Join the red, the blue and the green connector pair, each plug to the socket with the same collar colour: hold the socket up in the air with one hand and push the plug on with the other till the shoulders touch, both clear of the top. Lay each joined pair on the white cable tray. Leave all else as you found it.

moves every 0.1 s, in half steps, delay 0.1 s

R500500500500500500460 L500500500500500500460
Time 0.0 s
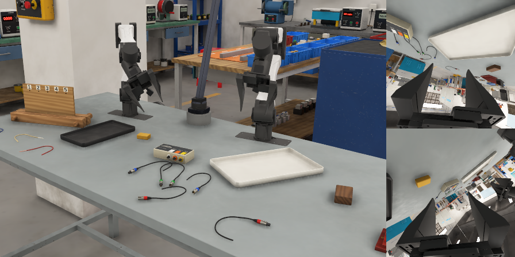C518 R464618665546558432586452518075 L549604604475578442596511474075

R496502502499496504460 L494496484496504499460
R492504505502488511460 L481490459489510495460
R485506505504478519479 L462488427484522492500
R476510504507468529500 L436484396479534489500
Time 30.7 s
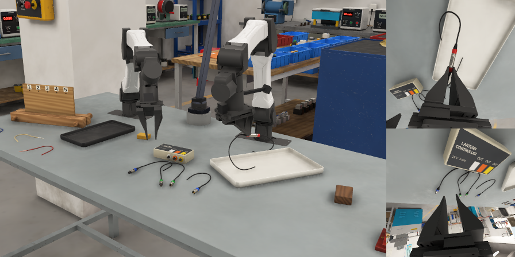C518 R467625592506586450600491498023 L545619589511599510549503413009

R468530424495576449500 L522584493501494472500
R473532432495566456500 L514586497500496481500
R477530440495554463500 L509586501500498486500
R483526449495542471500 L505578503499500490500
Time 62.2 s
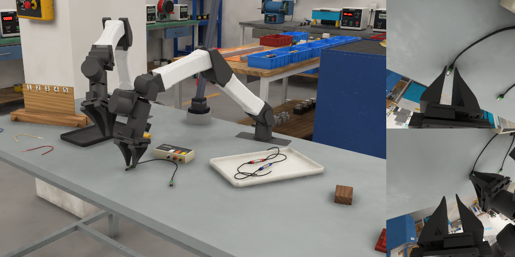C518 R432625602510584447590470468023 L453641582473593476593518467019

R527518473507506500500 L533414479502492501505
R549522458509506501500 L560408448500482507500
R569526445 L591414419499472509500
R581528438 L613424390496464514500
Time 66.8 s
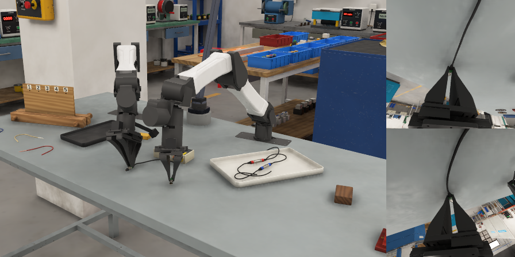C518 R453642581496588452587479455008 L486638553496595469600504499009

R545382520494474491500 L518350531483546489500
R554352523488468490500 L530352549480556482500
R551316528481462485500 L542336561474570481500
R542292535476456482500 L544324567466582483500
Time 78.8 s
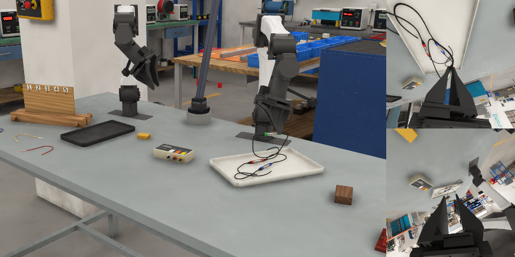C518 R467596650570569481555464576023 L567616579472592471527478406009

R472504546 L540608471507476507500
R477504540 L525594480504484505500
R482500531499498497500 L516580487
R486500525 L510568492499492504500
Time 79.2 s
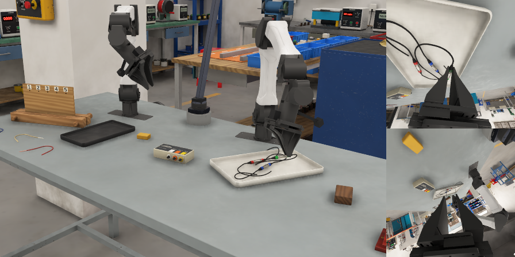C518 R462597655570569480555465576023 L574632577474593475538486408009

L507558500502494504500
R497500519 L504548505
R499498516 L501534506502496504500
hold
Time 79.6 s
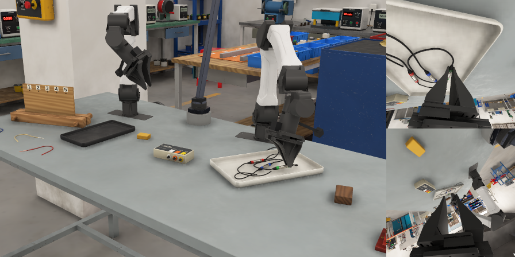C518 R461597656570569480555465576023 L575639577474593475539487409009

R500496512499500497500
hold
hold
hold
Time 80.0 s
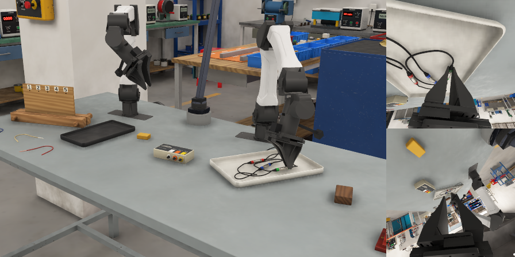C518 R461597657570569480555465576023 L575640577474593475539486409009

L498512506503498502510
hold
hold
hold
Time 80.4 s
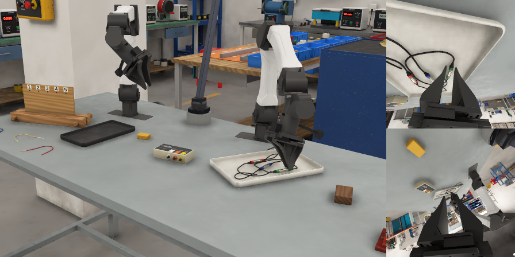C518 R461597657570569480555465576023 L575640577474593475539486409019

L499508509505498503500
L496490514508498503500
L493466522509500504500
L494428527512502503500
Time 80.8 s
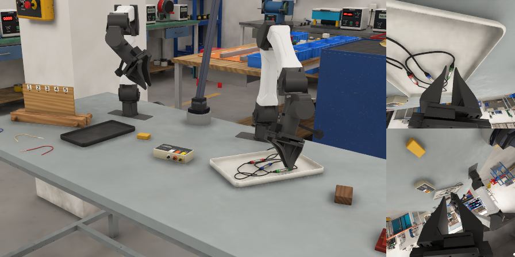C518 R461597657570569480555465576023 L575640577474593476539487409019

L501388524509504504505
L511356519502506504500
L525344521499506504500
L537356531499504504500
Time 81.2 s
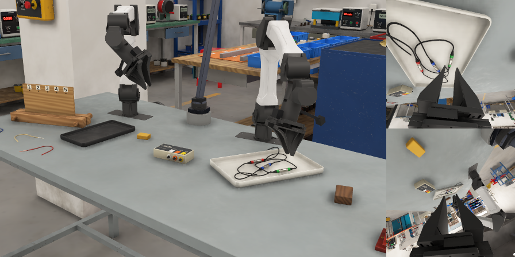C518 R461597657570569480555465576023 L576626578473594477538489408024

L543378537502504504500
L540412531502502504500
L530440520502502504500
L517466511
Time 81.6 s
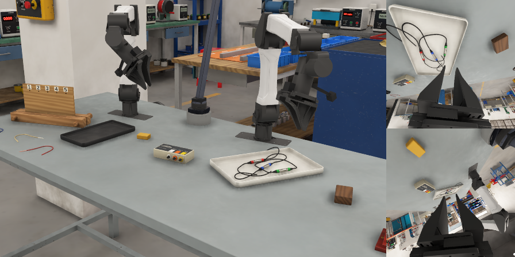C518 R461597657570569480555465576023 L583608579474593474540486409024

hold
hold
hold
hold
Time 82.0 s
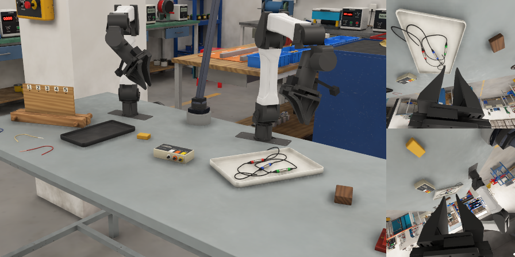C518 R461597657570569480555465576023 L584606580473593475539487409024

L501498498
hold
hold
hold
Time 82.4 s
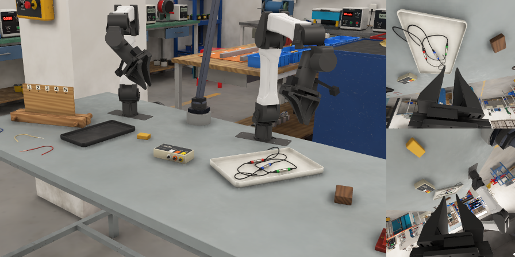C518 R461597657570569480555465576023 L584606581473593475539487409024

hold
hold
hold
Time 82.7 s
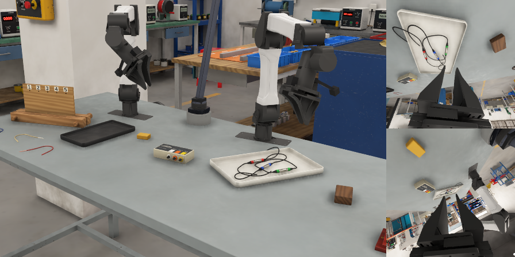C518 R461597657570569480555465576023 L584606581473593475539487409024

hold
hold
hold
hold
R502498508
done
